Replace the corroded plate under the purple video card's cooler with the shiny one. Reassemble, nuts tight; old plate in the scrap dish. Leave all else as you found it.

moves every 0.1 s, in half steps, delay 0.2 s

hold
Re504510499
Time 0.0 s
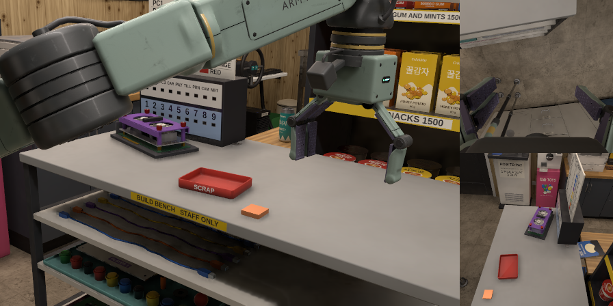C517 R538552403500600500571500430120e463522364

Re513524499
Re518536499
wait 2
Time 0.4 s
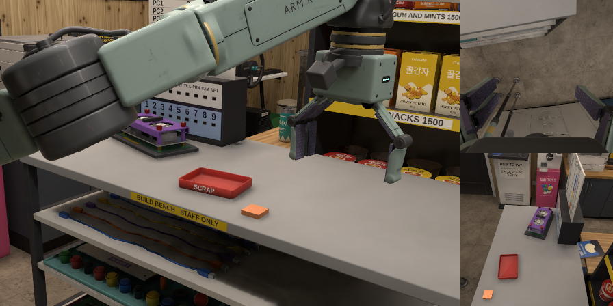C517 R538552403500600500571500430120e465526364

hold
B502502500
B509507500
B519516500
B529525500
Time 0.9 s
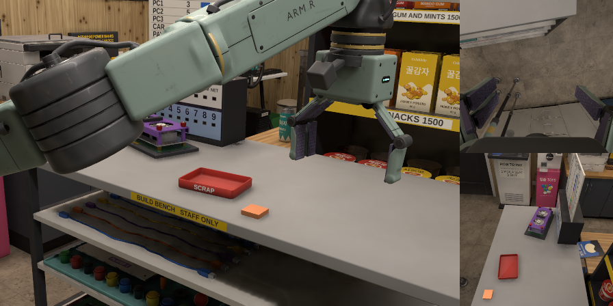C517 R538552404500600500571500430120e466527366

B537532500
B541535500
B544537500
B542535500
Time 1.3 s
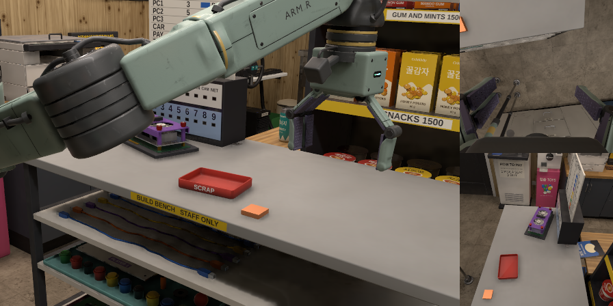C517 R540552421500600500571500430120e467527385

B539533500
B532527500
B522519500
B512510500
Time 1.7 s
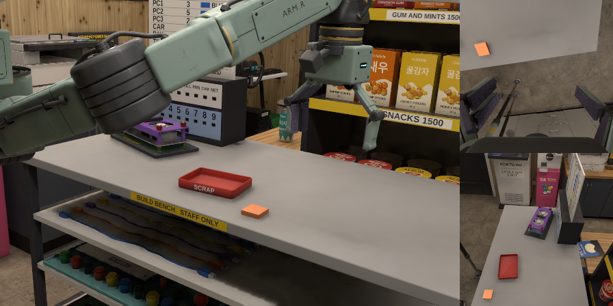C517 R541552444500600500571500430120e469527407

hold
hold
hold
hold
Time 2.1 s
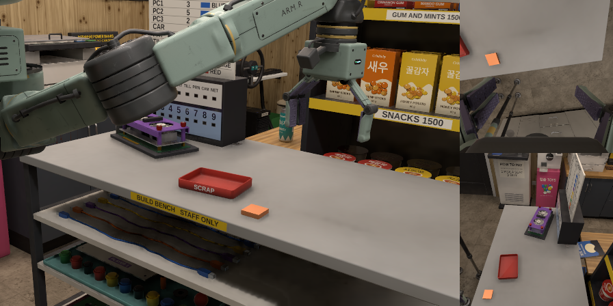C517 R542552450500600500571500430120e469527410

hold
hold
hold
R472500543500500500460e487478498
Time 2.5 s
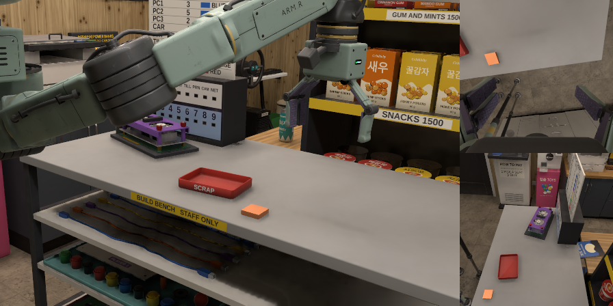C517 R542552450500600500571500430120e469527410

R440500586500500500460e482468498
R426498605500500500460e489476502
R424498606501500501460e500486508
R429500602501500501460e508490517
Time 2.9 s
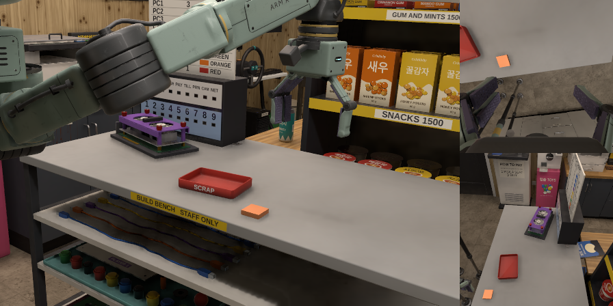C517 R530552467500600499571499430106e467523410

R428498605501498501460e518498525
R427498604501498501460e522494532
R426498608501500501460e528498539
R427500604501500501460
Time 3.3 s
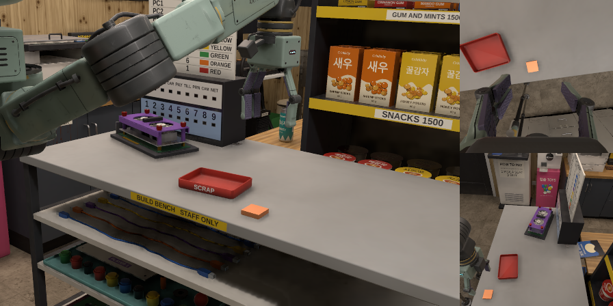C517 R517552486500600499572499430075e470521415

R427500604501500501465
R426500605e523478560
R426500605e520474566
R429500602e517474571
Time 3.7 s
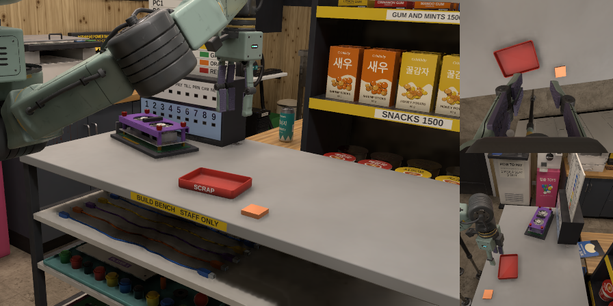C517 R501552509500600499571499430038e476518427

R429500602e527492582
R428498605e532506590
R428500605e524498596
R428500605e521506604
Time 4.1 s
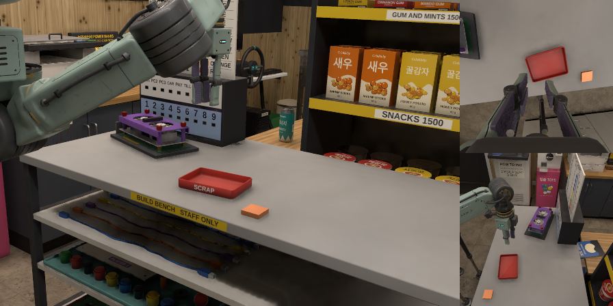C517 R486552531500600499571499430030e481515444

R429500602503498500500e515508607
R429502602e502498605
R429504599e492492606
R433518593e499520605
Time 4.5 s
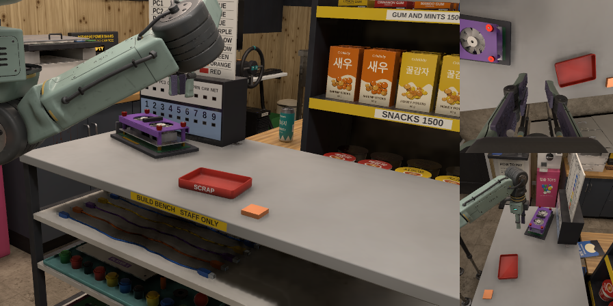C517 R471552553500600500572500431030e483515467

R445534579e501532589
R469530548
hold
hold
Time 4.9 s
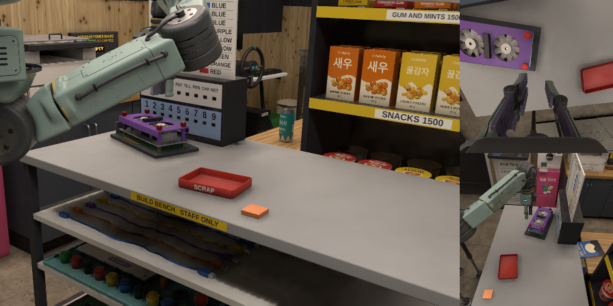C517 R459557569500600500572500431030e483519485

R503498497500500500500
hold
R500500500
R499506501
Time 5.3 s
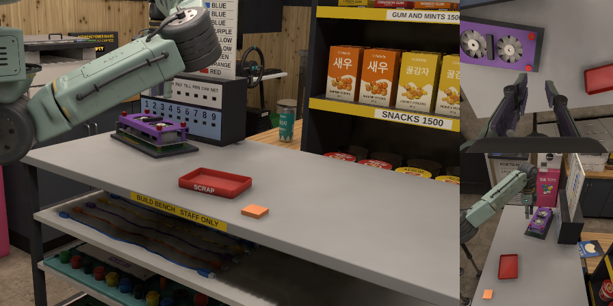C517 R459557569500600500572500431030e483519485

R495532510500496500500
R491558519500494500500
R489572524500494500500e508530517
R488568522500494500500e507526516
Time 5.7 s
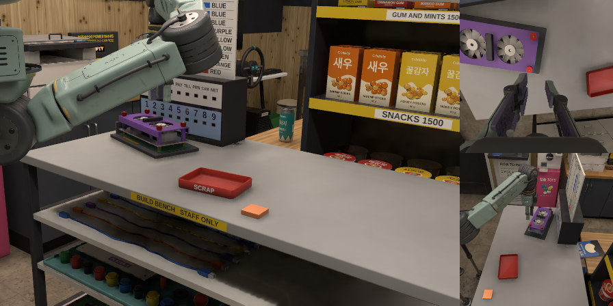C517 R458564571500600500574500432030e484522487

R492542512
hold
hold
hold
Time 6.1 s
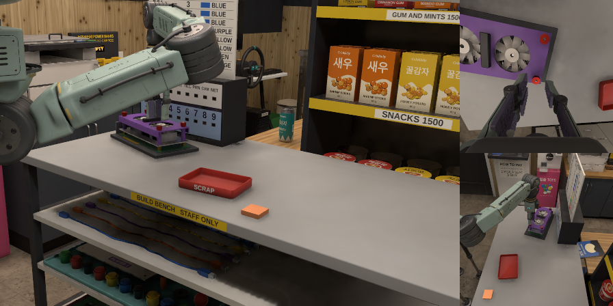C517 R457573574500600499575500434030e485526490

R500516500500498500500
R500530500500494500500
R500532500
R501524499500498500478
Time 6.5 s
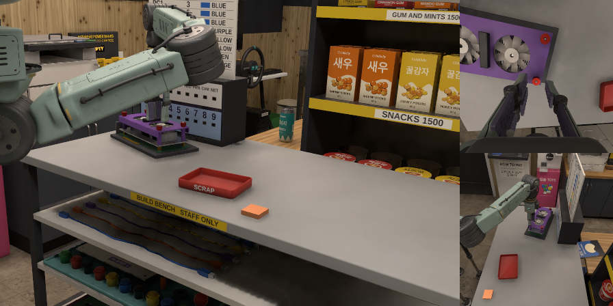C517 R457577574500600500577500436030e485528489

R500514500
R500508500
hold
hold
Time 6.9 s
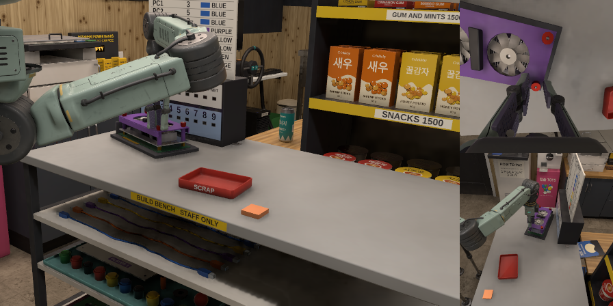C517 R457580574500600500577500436015e486530489

hold
R500500500500450500500e503510500
R500500500500400500500
R500500500500382500500e508530506
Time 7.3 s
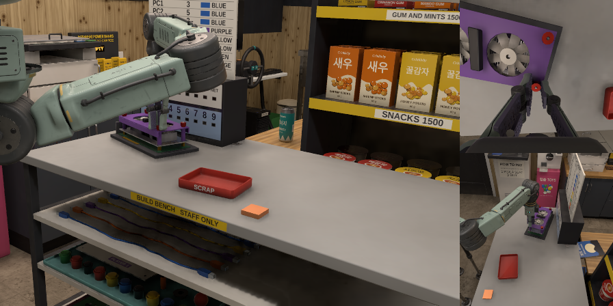C517 R457580574500600500590500457014e486531490

R500500500500378500500
R500500500500378500500e505526506
R500500500500376500500e500502500
R500500500500378500500e499494499
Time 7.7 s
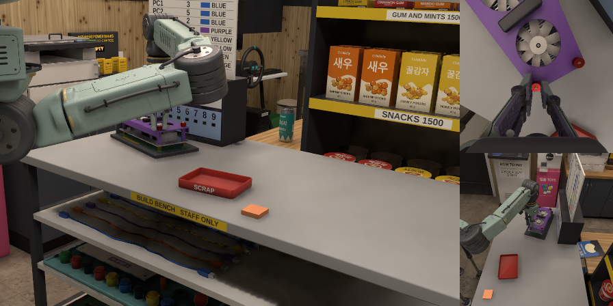C517 R457580574500600500594500533014e488537491

R500500500500376500500e501508501
R500500500500378500500e500500500
R500500500500376500500e499494499
R500500500500378500500e501506501
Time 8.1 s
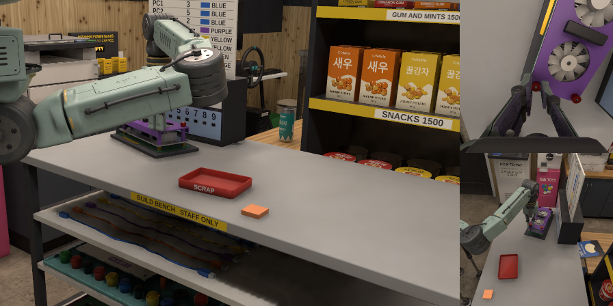C517 R457580574500600500533500594014e488537491

R499500501500376500500e499496501
R499500499500376500500e499494499
R499500499500380500500e501508501
R499500499500380500500e500496497
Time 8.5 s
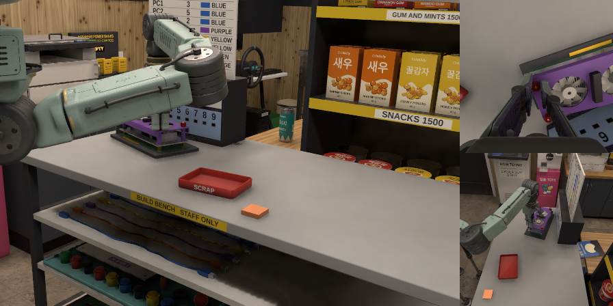C517 R457580574500600500437500578013e488536491

R499500499500380500500e500496497
R499500499500378500500e503512500
R499500499500386500510
R500500500500428500509
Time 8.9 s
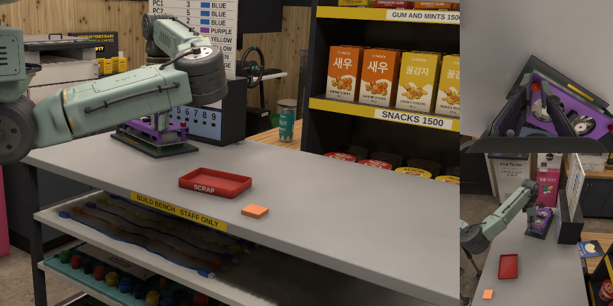C517 R456580574500600500401500511013e488537491

R500500500
hold
R500500500500508500500
R500500500500550500500e497484497
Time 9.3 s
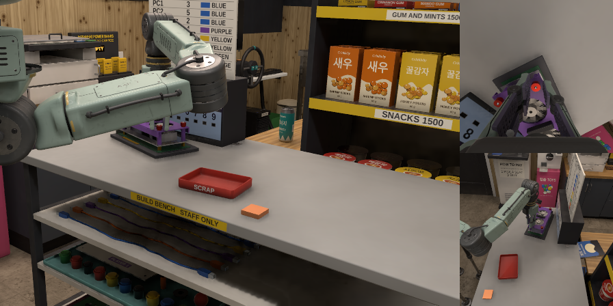C517 R456580574500600500402500479022e488540492

R500500500500596500500e496472493
R500500500500618500500
R501500501501622501500e495472491
R501500501501620501500
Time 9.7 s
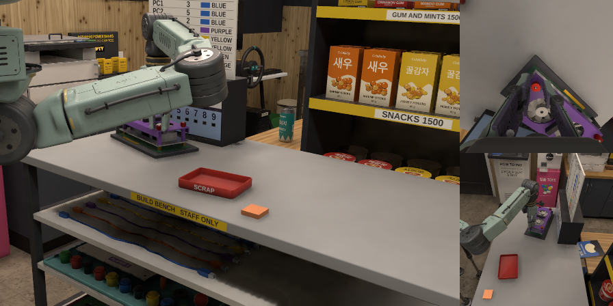C517 R456580574500600500407500536022e488536491

R500498500500622500500e492464491
R500500500500622500500e490462493
R500500500499620501500e489464491
R500500500500622500500e496488496
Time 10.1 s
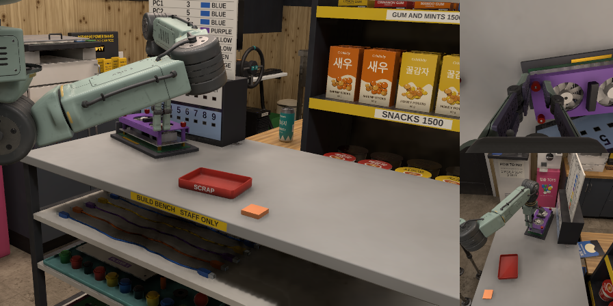C517 R457580574500600500480500598022e486529489

R501498501500622500500
R500500500500620500500e501500499
R501500499500620500500e501502499
R501500499500622500500
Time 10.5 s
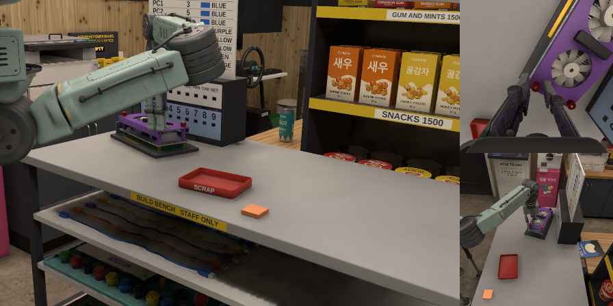C517 R457580574500600500555500583022e485526489

R500500500500622500500e503506497
R500500500500624500500
R500502500500620500500e503506500
R501500499500622500500
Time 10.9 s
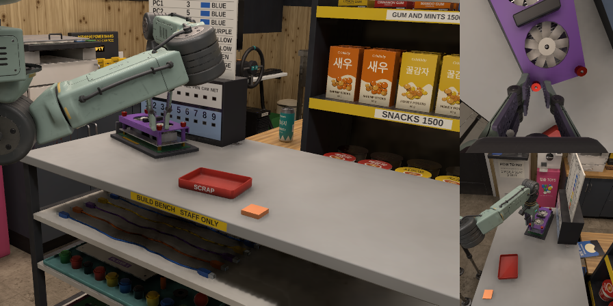C517 R457580574500600500600500497022e485527489

R499500499501622501500e501502499
R500500500500622500500
R500500500500620500500e499498499
R500498500500620500500e501506501
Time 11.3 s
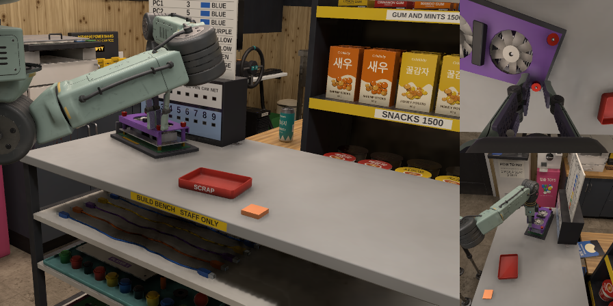C517 R457580574500600500568500427022e485526488

R499500499501620501500
R500500500501622501500e501504501
R500500500499622501500
R499500501499620501500
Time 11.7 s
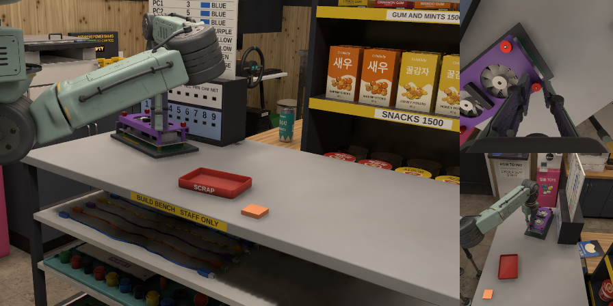C517 R457580574500600500475500403022e485526488

R500500500500614500486
R499500499500572500500
R500500500500528500500
Re497492497
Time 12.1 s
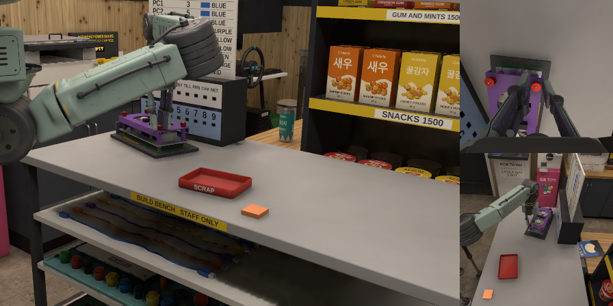C517 R457580574500600500422500438017e484523488

hold
hold
R500500500500500500500
hold
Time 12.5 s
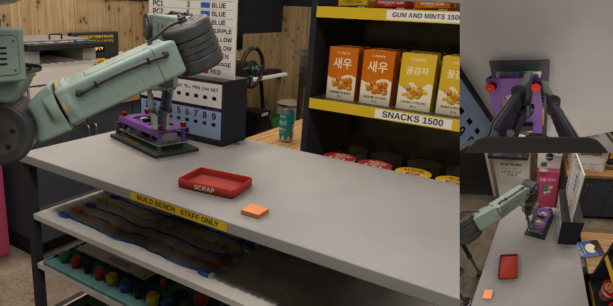C517 R457580574500600500421500439014e483522488

hold
R500500500500450500500
R500500500500400500500e513532505
R500500500500380500500
R500500500500378500500e511534506
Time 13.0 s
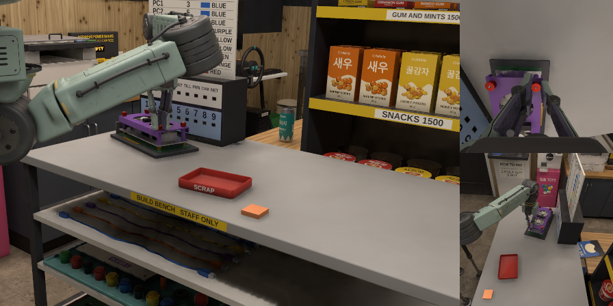C517 R457580574500600500437500422014e485525488

R500500500500380500500
R500500500500378500500e508534509
R500500500500376500500
R500500500500376500500e505528509
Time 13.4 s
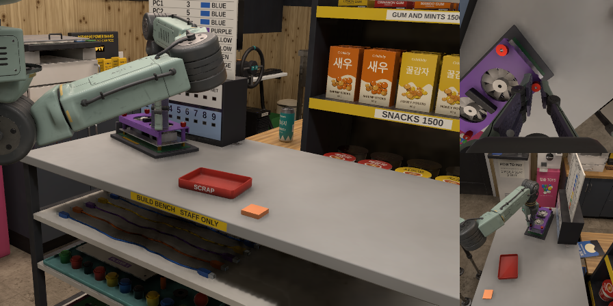C517 R457580574500600500521500402014e487533490

R500500500500378500500e503516506
R500500500500378500500e500496497
R500500500500378500500e500500500
R500500500500376500500e500504503
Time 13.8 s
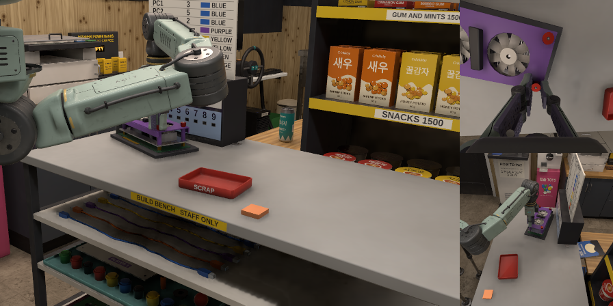C517 R457580574500600500594500466014e488536491

R500500500500378500500e499494499
R500500500500380500500e500500500
R500500500500380500500e501510504
R499500501500376500500e499496501
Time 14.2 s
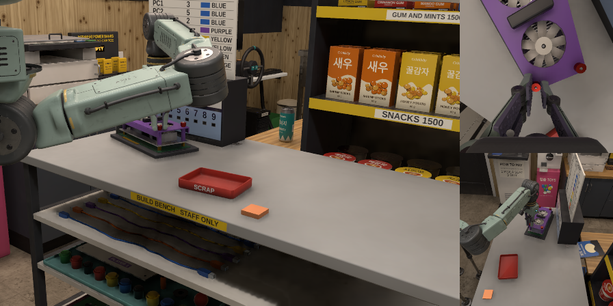C517 R457580574500600500590500543014e488536491

R500500500500378500500e499496501
R500500500501378499500e501504499
R500500500501378499500e499496501
R500500500500378500500e500500500
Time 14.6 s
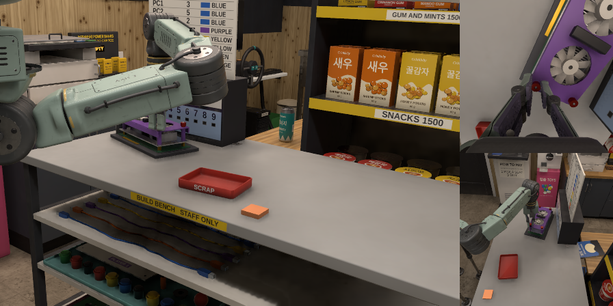C517 R457580574500600500522500598014e488537491

R500500500500378500500e500500500
R500500500500376500500e499496501
R500500500501376499500e501504499
R500500500501378499500
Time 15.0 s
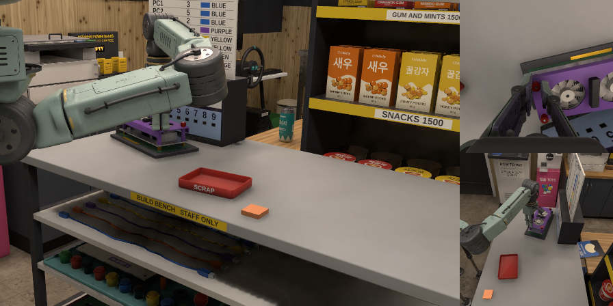C517 R457580574500600500438500578014e487536491

R500500500500378500500e504526507
R500500500500388500510
R500500500500426500508
R500500500500472500500
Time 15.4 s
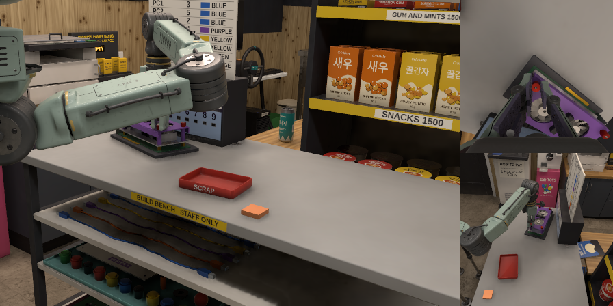C517 R457579574500600500400500491015e488541492

hold
R499500499500508500500e500492494
R500500500500550500500e499484493
R500500500500596500500e497478494
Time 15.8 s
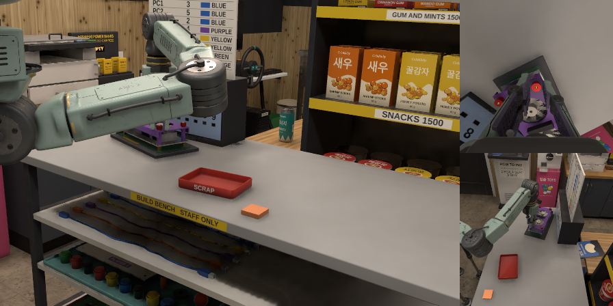C517 R457579574500600500402500481022e488541492

R499500501500620500500e496474493
R500500500500620500500
R501500501501624501500e495470491
R501500501501620501500
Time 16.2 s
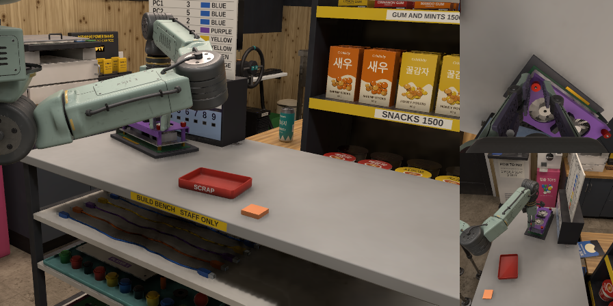C517 R456580574501600500417501556022e488537491

R500498500500622500500e493468490
R500500500499620501500e490466493
R500500500500624500500
R500500500500624500500
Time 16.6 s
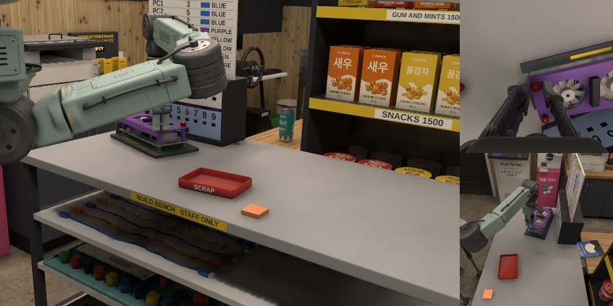C517 R457579574500600500480500598022e486530490

R501500499500622500500e499492496
R503500500500622500500
R500500500500624500500e503506500
R500498500500624500500
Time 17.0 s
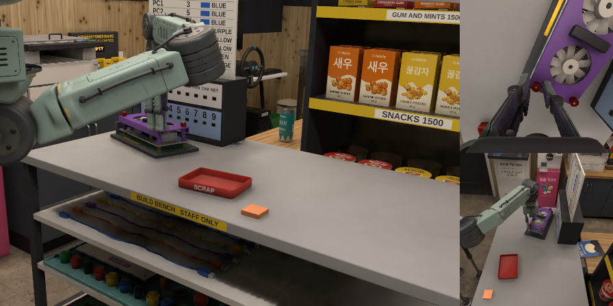C517 R457580574500600500564500577022e485526489

R500500500501622501500e501502499
R501500499500622500500
R500500497500622500500e500500500
R500500500500620500500e503506500
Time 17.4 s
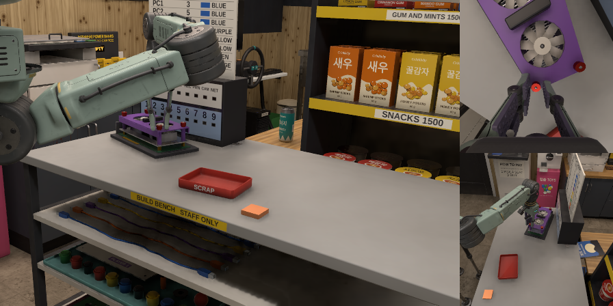C517 R457580574500600500600500497022e485526488

R500500500500622500500
R500500500500624500500e500502500
R499500499500620500500
R500500500501620501500e503506500
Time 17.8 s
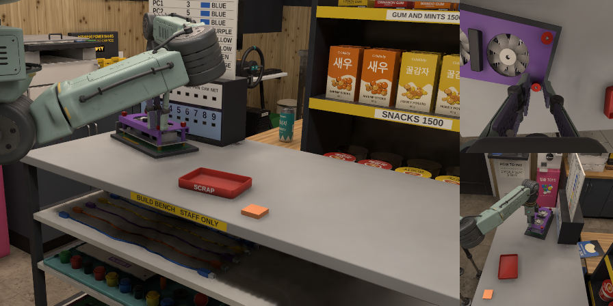C517 R457579574501600500550500413022e485526489

R500500500501624501500
R499500499500622500500e497492500
R500500500499620501500e499500501
R499500501500616500486
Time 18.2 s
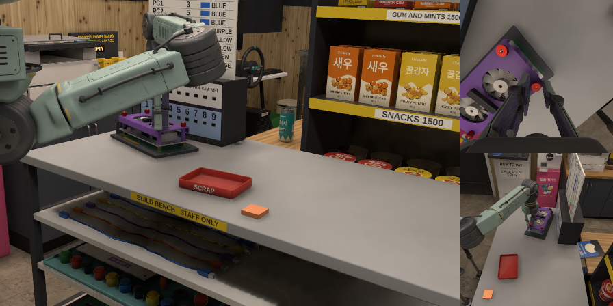C517 R457580574500600500475500403022e485526488

R500500500500576500500
R499498499500528500500
R500500500
hold
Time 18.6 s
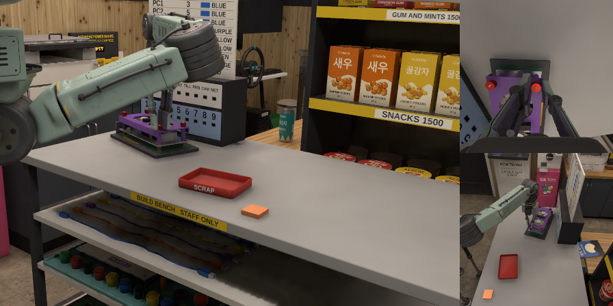C517 R457579574500600500421500439014e484524488

hold
R500500500500450500500
R500500500500400500500e510530507
R500500500500380500500
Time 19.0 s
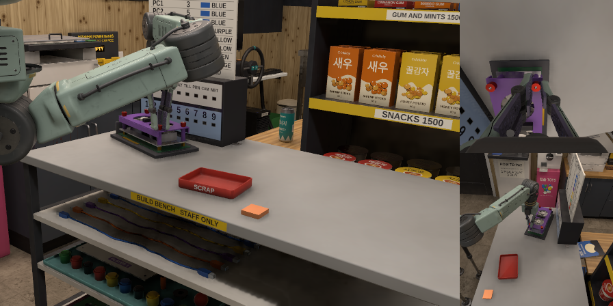C517 R457580574500600500423500437014e485526488

R500500500500380500500e510532507
R500500500500378500500
R500500500500376500500e507530507
R500500500500378500500
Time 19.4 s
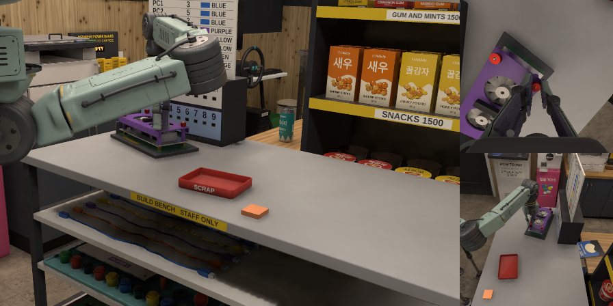C517 R457579574500600500499500400013e487533490

R500500500500376500500e501508501
R500500500500378500500e499494499
R500500500500376500500
R500500500500378500500e500500500
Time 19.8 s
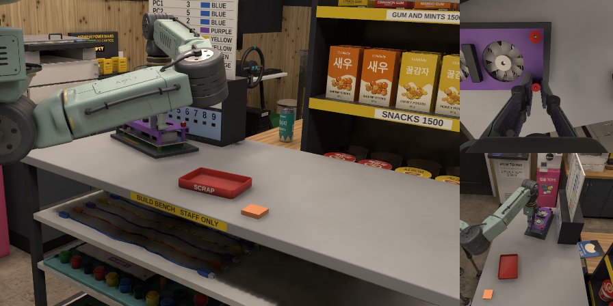C517 R457579574500600500578500438013e488536491

R500500500500378500500e499490496
R499500501500380500500
R499500501500376500500e499496501
R499500501500380500500e499490496
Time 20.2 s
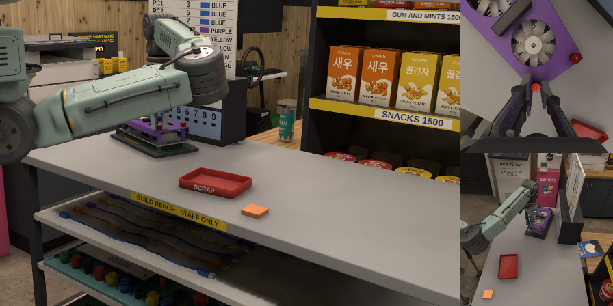C517 R457579574500600500594500533013e488537491

R500500500500376500500
R500500500500376500500e500502500
R500500500500378500500e499492499
R499500499501380499500e501506501
